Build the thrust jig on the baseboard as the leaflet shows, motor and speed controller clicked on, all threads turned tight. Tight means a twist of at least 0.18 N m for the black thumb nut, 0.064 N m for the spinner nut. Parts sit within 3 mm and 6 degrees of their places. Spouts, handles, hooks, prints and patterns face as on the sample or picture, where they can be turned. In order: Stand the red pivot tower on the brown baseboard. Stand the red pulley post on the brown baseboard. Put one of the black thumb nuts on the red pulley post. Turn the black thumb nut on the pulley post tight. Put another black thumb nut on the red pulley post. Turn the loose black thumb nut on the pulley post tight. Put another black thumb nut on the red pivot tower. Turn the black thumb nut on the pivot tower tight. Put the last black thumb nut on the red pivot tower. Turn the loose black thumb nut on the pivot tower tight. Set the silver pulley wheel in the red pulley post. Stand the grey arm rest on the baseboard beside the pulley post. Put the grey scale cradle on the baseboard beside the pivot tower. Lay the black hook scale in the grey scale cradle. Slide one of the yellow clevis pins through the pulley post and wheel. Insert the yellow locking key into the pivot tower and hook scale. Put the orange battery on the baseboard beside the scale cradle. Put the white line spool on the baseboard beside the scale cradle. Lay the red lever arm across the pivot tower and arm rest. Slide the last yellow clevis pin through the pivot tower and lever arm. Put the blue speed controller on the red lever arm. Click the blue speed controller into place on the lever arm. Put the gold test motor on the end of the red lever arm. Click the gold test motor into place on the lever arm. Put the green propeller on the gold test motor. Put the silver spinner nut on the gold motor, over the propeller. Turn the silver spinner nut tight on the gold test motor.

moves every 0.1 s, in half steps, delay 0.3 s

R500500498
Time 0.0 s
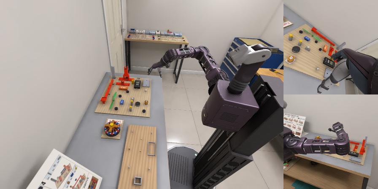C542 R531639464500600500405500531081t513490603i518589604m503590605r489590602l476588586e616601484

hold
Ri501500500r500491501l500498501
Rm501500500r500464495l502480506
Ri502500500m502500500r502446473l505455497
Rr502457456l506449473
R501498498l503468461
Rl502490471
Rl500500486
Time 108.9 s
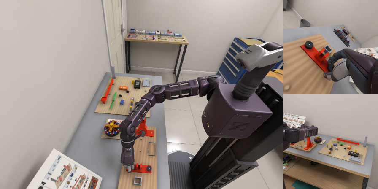C542 R492680316500600499507499400030t513521605i520560606m506566607r492534555l482533550e529625391

R529498476i499497499m500501500
R533498494i500499500
R537498499i500501500
R535500508t506505500e496492534
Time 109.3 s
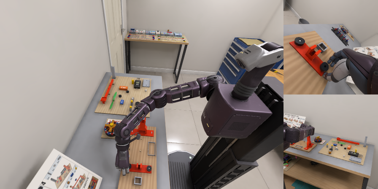C542 R489680312500600499507499400027t512519605i520560605m505558605r492534555l482533550e529626383

R526500531
R505500538t504505499
R478500526t500501500
R458500506t499499500
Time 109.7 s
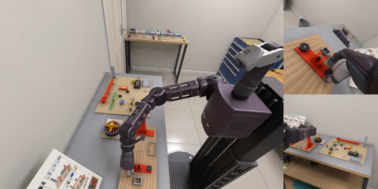C542 R494680312500600499507499400031t511516605i520559605m505559605r492534555l482533550e529625388

R449500501
R462502489i500499500m499492499
R486502468m500495499
R513500462i499493499m500499500
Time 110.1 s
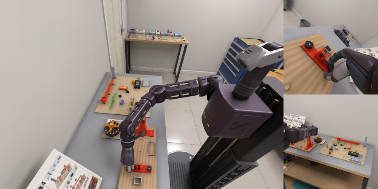C542 R492680316500600499507499400031t514520604i520561605m506566606r492534555l482533550e529625391

R529498474i500497500
R533498494i500499500m500501500
R537498499t503504500i500501500
R535498510e495490536
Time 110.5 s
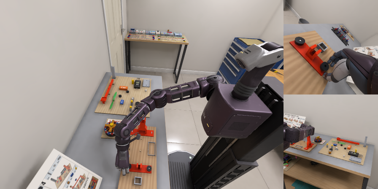C542 R488680312500600499507499400028t513519605i520560605m505558605r492534555l482533550e529626383

R526500531t505507499e496492550
R506500540
R479500524t500501500
R460500506
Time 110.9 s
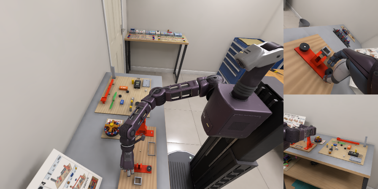C542 R494680312500600499507499400031t511516605i520559605m505559605r492534555l482533550e529625388

R448500499
R460502489t499499500m499492499
R486502468i499495500m500494499
R513502462i499493500m500499500
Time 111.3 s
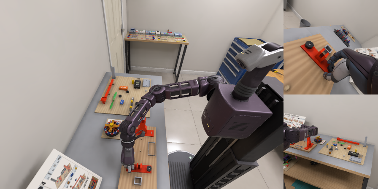C542 R493680316500600499507499400031t513520604i520560605m506566606r492534555l482533550e528625391

R529498476i500498500m500501500
R533498494
R537498499t503503500
R535500510t506505500i500501500
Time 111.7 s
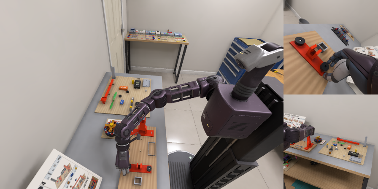C542 R489680312500600499507499400027t512519604i520560606m505558605r492534555l482533550e529626383

R526500531t506507500e498494550
R505500538
R477500524t500501500
R458500506
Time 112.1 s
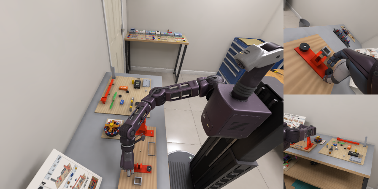C542 R494680312500600499507499400031t511516605i520559605m505559605r492534555l482533550e529625388

R449500501t499499500
R462502489t499499500m499492499
R486502468i498494499m500494499
R504500460i498493499m500499500
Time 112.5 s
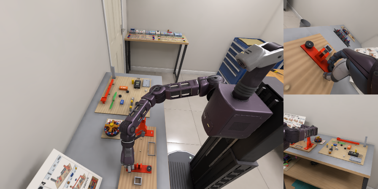C542 R492680316500600499507499400031t514520605i520560606m506566606r492534555l482533550e529625391

R509498471i499498500m500501500
hold
Ri501501500
Rt501503500
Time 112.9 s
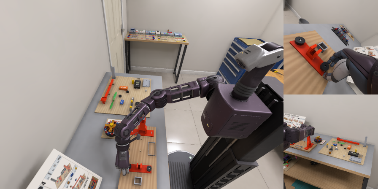C542 R488680312500600499507499400027t513519605i520559605m505558605r492534555l482533550e529626382

R506498499
R515498500t502504499
R528500503
R535500501t504505499
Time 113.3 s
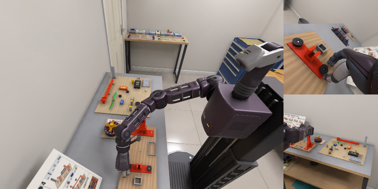C542 R488680311500600499507499400030t512517605i520559605m505559605r492534555l482533550e529626381

R538500503e495492530
R532498519t507508499
R518498537t505509499
R490500533t501502500
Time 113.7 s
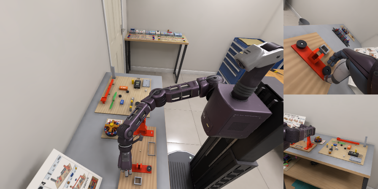C542 R492680312499600499507499400032t508515604i520560605m505559605r492534555l482533550e529626386

R468500514t498498501
R453502502502500500500
R451502496m499493498
R472502480i499497500m499492498
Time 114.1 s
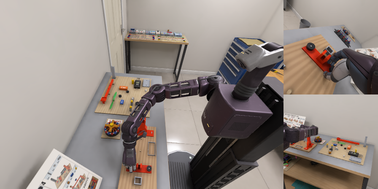C542 R495680317500600499507499400027t515522604i520560605m506563606r492534555l482533550e528625393

R499502463i498494500m500498500
R523500467i498495500
R532498486i499499500m500502501
R536498497m500501500
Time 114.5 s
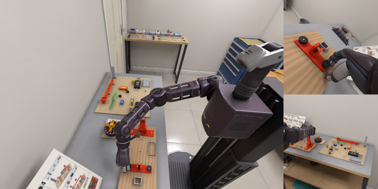C542 R488680315500600500507500400029t513519605i521563606m505559605r492534555l482533550e529625385

R537500501t505504500i501501500
R532500519e496492542
R518500539t505507499
R490500535t501503499
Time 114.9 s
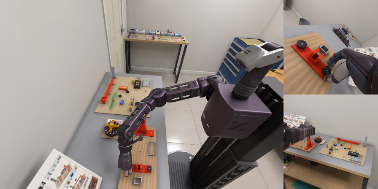C542 R492681312500600500507500400032t508515605i519559606m505559605r492534555l482533550e529625386

R467500515t499500500
R452500500
R451502496m499492498
R474502480m499492498
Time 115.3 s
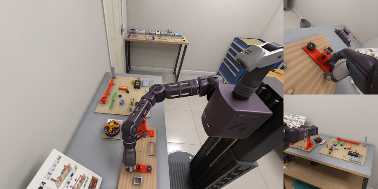C542 R495680317500600500507500400028t514520604i520559606m506563606r492534555l482533550e528624393

R499500463i498494499m500497500
R523498467i498495499m500501501
R532498486i499499500
R536500497
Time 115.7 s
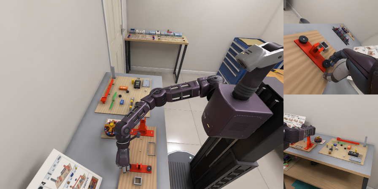C542 R488681315500600500507500400029t512519605i521563606m505559605r492534555l482533550e529625385

R535500501t505504500
R532500519t506506500e496492542
R518500539t506507499
R492500535t501503500
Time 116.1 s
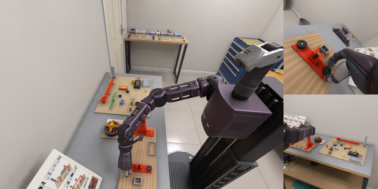C542 R492681312500600500507500400032t508515605i519559606m505559606r492534555l482533550e529625386

R468498512t499500500
R452500500m500496499
R450502496t499499500m499492498
R472502480i500497499m499492498
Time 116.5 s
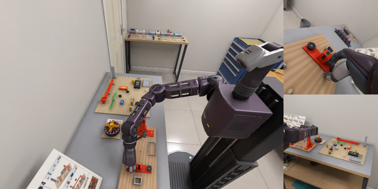C542 R495681317500600500507500400028t514520604i519559606m506563606r492534555l482533550e528624393

R501500463i499494499m500498499
R523498467i500495499m500501500
R532498486i500499500
R536500497
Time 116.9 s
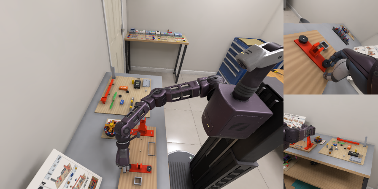C542 R488681315500600500507500400028t513520605i520563606m505559605r492534555l482533550e529625385

R537500501i500501500
R532500519t505506499e497492544
R518498539t505507499
R490500535t502503499
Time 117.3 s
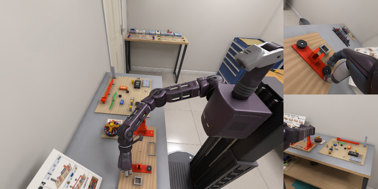C542 R492681312500600500507500400032t508514605i520559605m505559605r492534555l482533550e529625385

R467500515t499500500
R452500500
R451502496m499492498
R472502480m499492499
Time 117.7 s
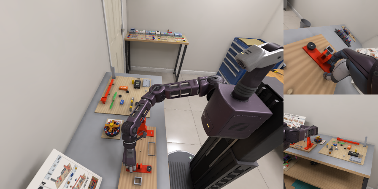C542 R495681317500600500507500400029t514520604i520559605m506563606r492534555l482533550e528624393

R501502463t500499500i498494499m500497499
R523500467i499495499m500501500
R532498486i500499500
R536498497
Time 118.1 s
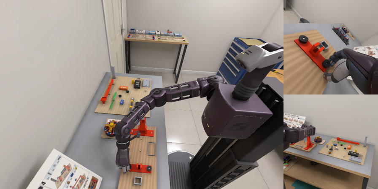C542 R488681315500600500507500400029t512519604i521563606m505559605r492534555l482533550e529625385

R537498501t504504500e498492533
R532498519t506506500e496492542
R520498538t505508500e499496554
R509500537t501503500e500500541
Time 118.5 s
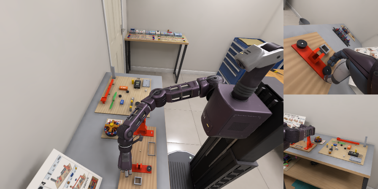C542 R492681312500600500507500400032t509514604i520559605m505559605r492534555l482533550e529625386

Rt499500500e501498518
Rm500498500
R500500500
Rm500497500
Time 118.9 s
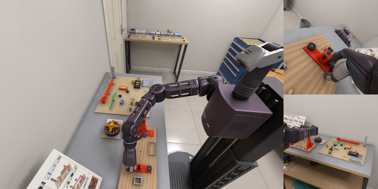C542 R496681317500600500507500400027t514521604i520559605m506562605r492534555l482533550e528624394

R492500500m499496500
R472500497m499496499
R455500495m499495499
R446502499m498493498
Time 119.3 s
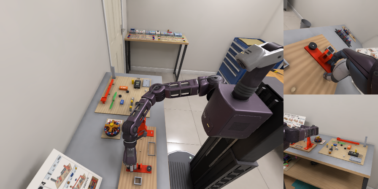C542 R496681317500600500507500400028t513520604i520559605m506562606r492534555l482533550e528624394

R460502489m498490498
R486502470m499493498
R513500462i498493499m501501500
R529500476i499498500
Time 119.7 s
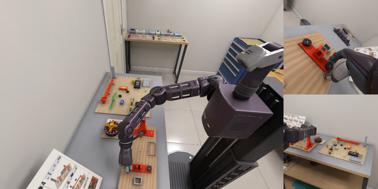C542 R490681316500600500508500400031t513520604i521564606m505562606r492534555l482533550e529625388

R535498493m501504501
R539498498
R535498508t505505500e497492536
R526500531t505507500e496492550
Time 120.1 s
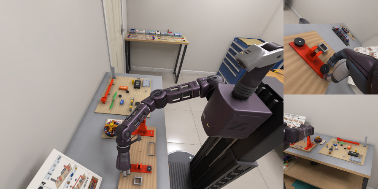C542 R490681311500600500507500400029t510517605i520559605m505558605r492534555l482533550e529625383

R503500538
R478500526t500501500
R460500506t499499500
R450500498m499494499
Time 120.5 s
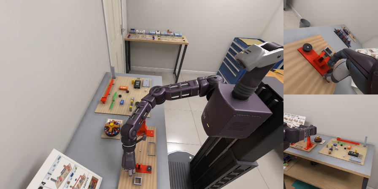C542 R496681314499600500507500400028t513519605i519559605m505560605r492534555l482533550e528624390

R460502487m498491498
R484502469i499495499m499493498
R513500462i499494499m500499500
R529498476i500498500
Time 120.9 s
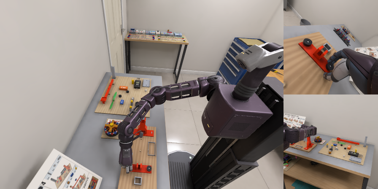C542 R490681316500600500508500400032t513520605i521564606m506563606r492534555l482533550e529625388

R535498493i501500500m500502501
R537498499i500501500
R535498510t506505500m500501500e497492536
R526500531t506507499e499492552
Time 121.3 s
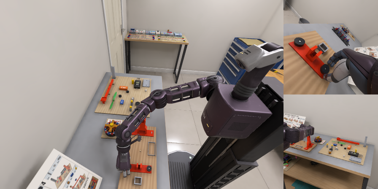C542 R490681311500600500507500400030t509516605i520559605m505558605r492534555l482533550e529625383

R505500538e498494540
R479500524t500501500
R458498506t499499500
R448500499m499494498
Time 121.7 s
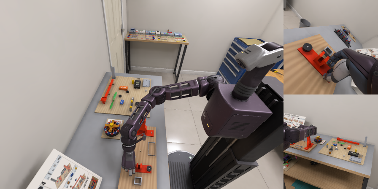C542 R496681314499600500507500400028t513519605i520560605m505560605r492534555l482533550e528624390

R460502489i500499500m499492498
R486502468
R513500462i499493499m500499500
R531498476i500498500m500501501
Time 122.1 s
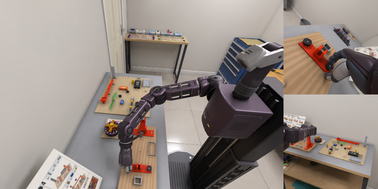C542 R490681316500600500508500400032t513520604i521565606m505563606r492534555l482533550e529625388

R535498493
R539498498t503503500i500501500
R535498510t505505500
R526498531t506507500e496492550
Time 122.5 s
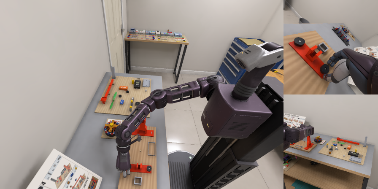C542 R490681311500600500507500400030t510516604i520559605m505559605r492534555l482533550e529625383

R505500538
R477500524t500501500
R458500506m500499499
R448500499t499499500m499494498
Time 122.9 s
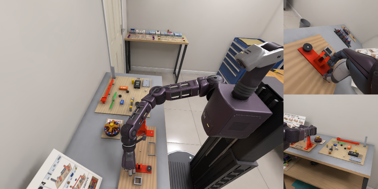C542 R496681314499600500507500400028t513519604i520559605m505559606r492534555l482533550e528624391

R462502489m499492498
R488502470i499494500
R514500466i499493499m500499500
R527498477i500498500m500501500
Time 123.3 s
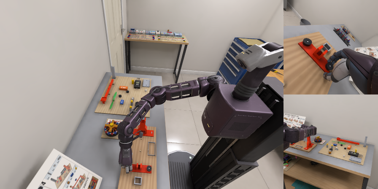C542 R490681316500600500508500400031t513520604i521564606m505563606r492534555l482533550e529625388

R532498494
R534500498i500501500
R525500502t505504500
R503498512t506506500
